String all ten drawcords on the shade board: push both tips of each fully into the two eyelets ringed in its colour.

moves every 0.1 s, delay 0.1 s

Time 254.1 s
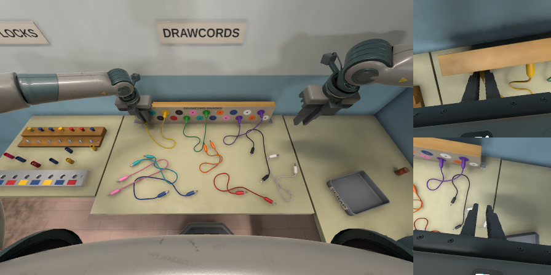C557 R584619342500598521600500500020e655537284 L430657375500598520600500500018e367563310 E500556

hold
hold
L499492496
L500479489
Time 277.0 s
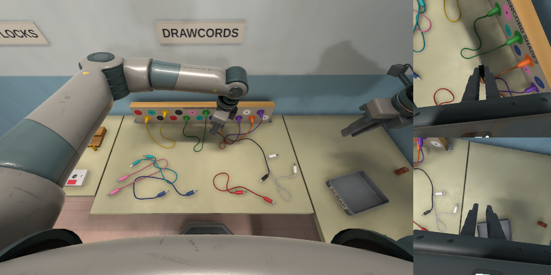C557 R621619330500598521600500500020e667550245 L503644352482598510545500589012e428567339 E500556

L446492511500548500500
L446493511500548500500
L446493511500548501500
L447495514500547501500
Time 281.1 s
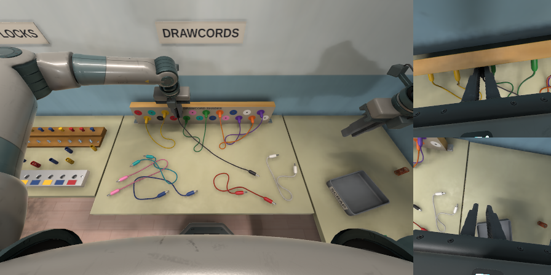C557 R621619330500598521600500500020e667550245 L468647375500598520600500501012e392561329 E500556

hold
L500498497501500500510
L500498497501500500508
hold
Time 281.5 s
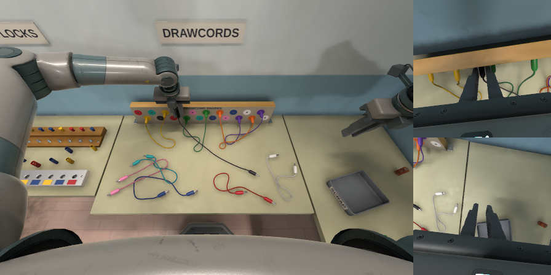C557 R621619330500598521600500500020e667550244 L469647375500598521600500501020e392561329 E500556

hold
R497500499500501500506 L499498498
R486504497500509500500 L499488490
R473510494500519500500 L497477480
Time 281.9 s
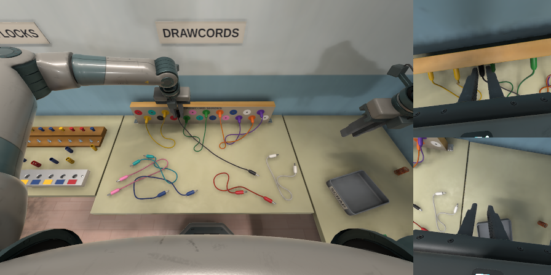C557 R620619330500598521600500498026e667550245 L469646374499598521600500501020e392560329 E500556

R460515491500529500500 L486473466
R452518489500536500500e491485550 L471477457
R448520488500539500500e485483563 L453482457
R446520488500541500500 L440484464
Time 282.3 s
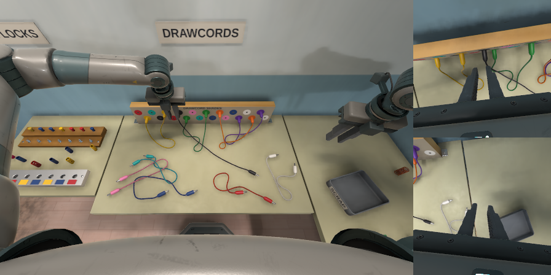C557 R606625327508598519593500463026e664546260 L462638362500598522600500501020e382556323 E500556

R446521488500542500500 L432484472499500500500e442487455
R446521487500543500500 L429484477e442485451
R446521487501543501500 L428483479
R446521487501543501500 L428482479
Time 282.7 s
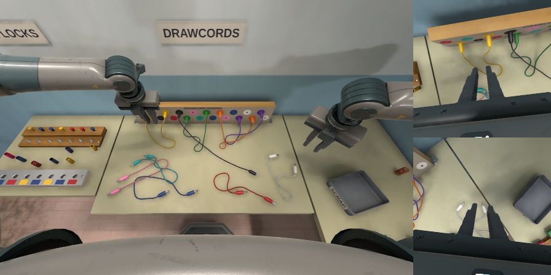C557 R589632324517598513565499424026e655544285 L440633354500598521600500501020e363551307 E500556

R446522487500543501500 L428483478
R446522487500543501500e448516567 L429482478
R446522487500543501500e447519560 L429483479
R447523487500543500500e448523553 L430482479
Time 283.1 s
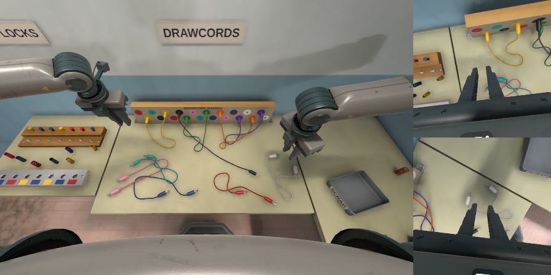C557 R572639320521598504522500402026e638548308 L416627347500598521600500501020e347549285 E500556

R449525488500543500500e450526545 L430483479
R451527488500542500500 L430483479
R455531489501540501500 L434484481
R461534490501537501500 L441485482
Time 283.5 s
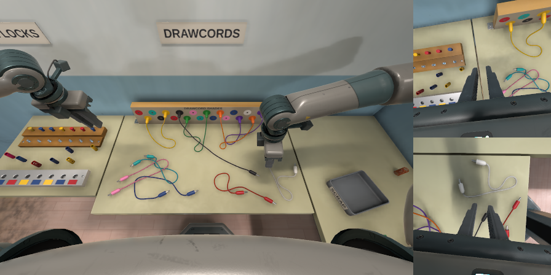C557 R554650316521598493469500405026e623558322 L391622340500598521600499501020e338549262 E500556

R472535493501527501500 L453487486
R483532495501517501500 L466490489
R492522497 L480494493
L491497496
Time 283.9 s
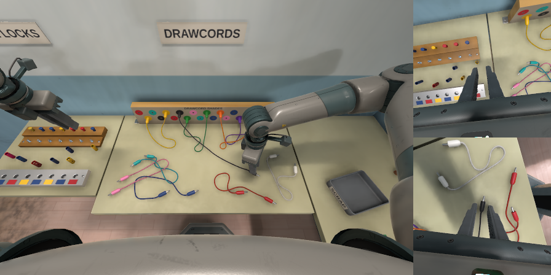C557 R548660314519598490451500413026e616568325 L380620337500598521600500501020e336550250 E500556

hold
R501500500
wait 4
R502500499 L503498499
R503500500
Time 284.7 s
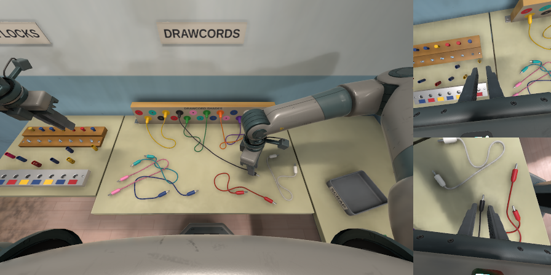C557 R548661314518598490451500413026e616569325 L379619337500598521600500501020e335550250 E500556

hold
hold
hold
hold
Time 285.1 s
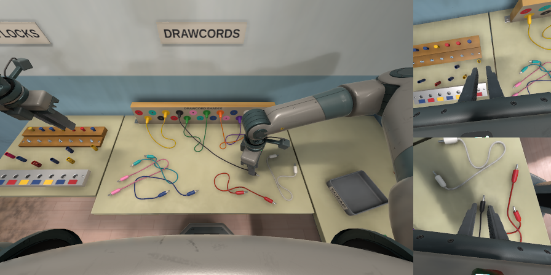C557 R548661315518598490451500413026e617569324 L380619337500598521600500501020e335550250 E500556

R501510498500501500500
R502518498500502500500
R502520497e498512499
R502513498e498506500
R501506499
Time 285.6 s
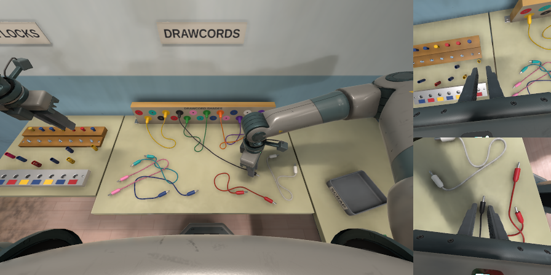C557 R548666314518598490450500414026e616572324 L380619337500598521600500501020e335550250 E500556

R501502500500500500474
hold
R501500499
hold
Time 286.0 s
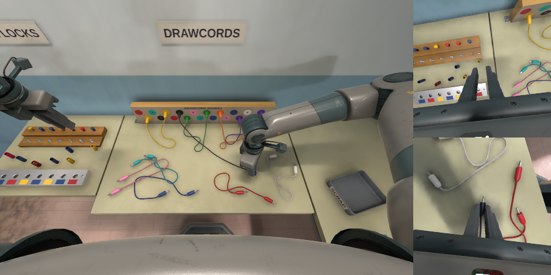C557 R548667314518598489449500414012e616572324 L380619337500598521600500501020e336550250 E500556

R501497499
R498484500500497500500
R494469502500492500500
R480456508500483500500
R466453514500473500500
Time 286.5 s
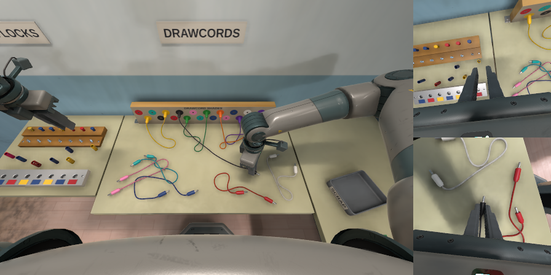C557 R547661315519598490454500411012e614567326 L380619337500598521600500501020e335550250 E500556

R450462522500466500500e444471531
R440474527500463500500e433476531
R434486529500463500500
R431491530500463500500
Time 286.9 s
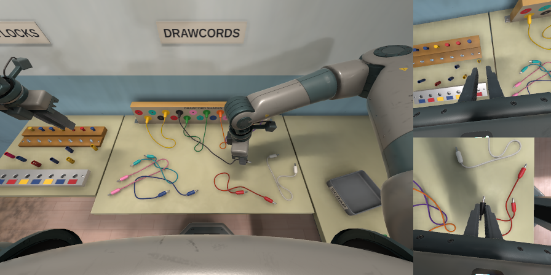C557 R531649322521598498489500401012e595559336 L380619337500598521600500501020e336550250 E500556

R431493529500463501500
R431493530500462501500
R431493530501462501500
R431494530501462501500
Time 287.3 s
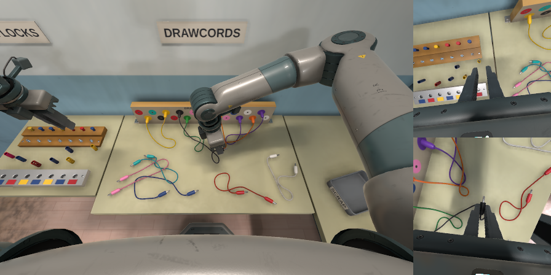C557 R508647332521598506531499405012e572556341 L380619337500598521600500501020e336550250 E500556

R431494530501463501500
R431494531500463501500
R431494531500463501500
R431493531501462502500
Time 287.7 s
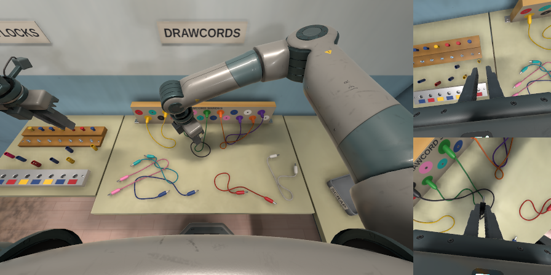C557 R485645342517598513568498426012e553555341 L380619337500598521600500501020e336550250 E500556

R431493531501462502500
R432494532501462502500
R434499533501462501500
R438506536501463501500
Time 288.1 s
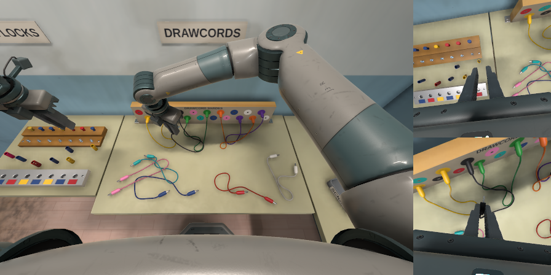C557 R462643352509598518592499462012e537555338 L380619337500598521600500501020e336550250 E500556

R453520537501468501500
R470532537501474501500
R487536532502484501500
R496531525
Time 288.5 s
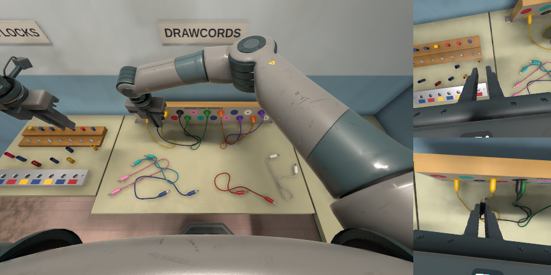C557 R447650364502598519600499496012e526562335 L380619337500598521600500501020e336550250 E500556

R501520515
R502510506501499501500
hold
hold
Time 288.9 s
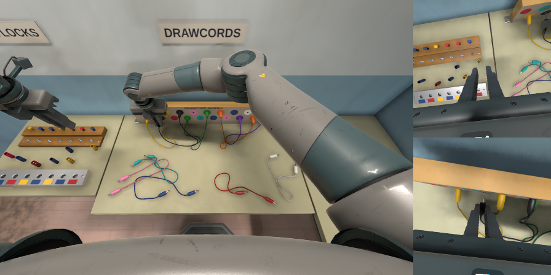C557 R446657369500598521600500501012e525565334 L380619337500598521600500501020e336550250 E500556

hold
R502499503
R501499506
R501499510
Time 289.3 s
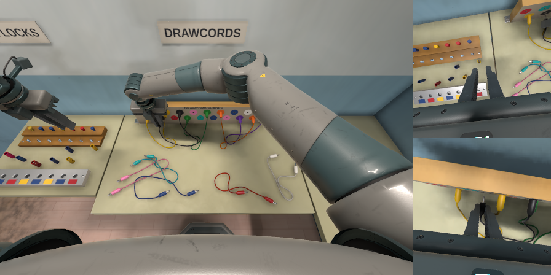C557 R446657370500598521600500501012e525566334 L380619337500598521600500501020e336550250 E500556

R501499511
R501499513
R501499517
R501499520
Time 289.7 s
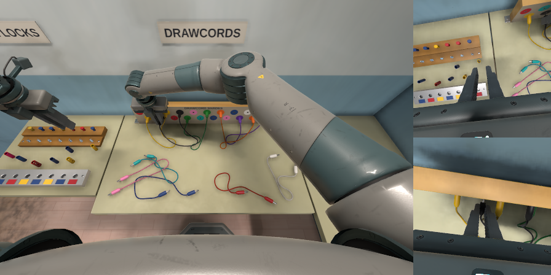C557 R446657373500598520600499501012e523567333 L380619337500598521600500501020e336550251 E500556

R501499521
hold
R501500518
hold
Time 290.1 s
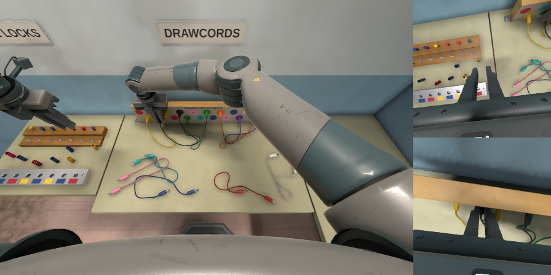C556 R446657377501598517600499501012e521568333 L380619338500598521600500501020e336550252 E500556

hold
hold
R500499508
R500499502
R500499499
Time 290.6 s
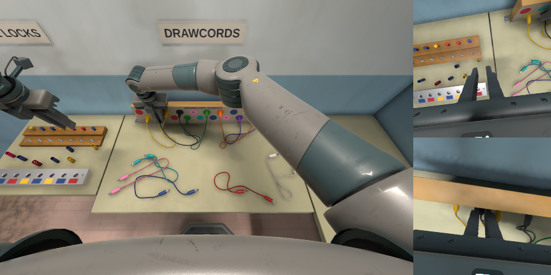C556 R446657377501598518600499501012e521567334 L380619338500598521600500501020e336550252 E500556

R500499497
R500499496502500501500
L501498497500500500500
hold
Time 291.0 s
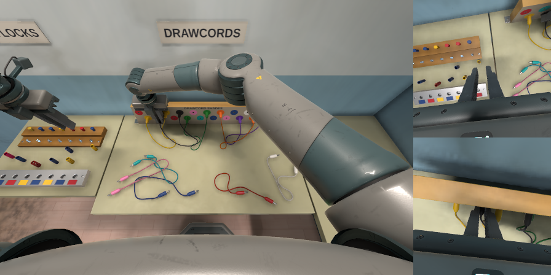C557 R446657375500598520600500501012e523566333 L380619337500598521600500501020e336550250 E500556

L501498498
hold
hold
R500498497500500500510
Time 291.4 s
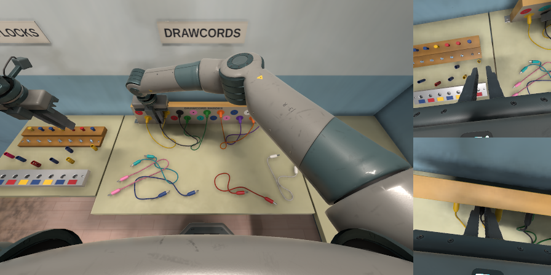C557 R446657375500598521600500501012e524566333 L380619337500598521600500501020e336550250 E500556

R500498496500500500505
hold
hold
R502491495
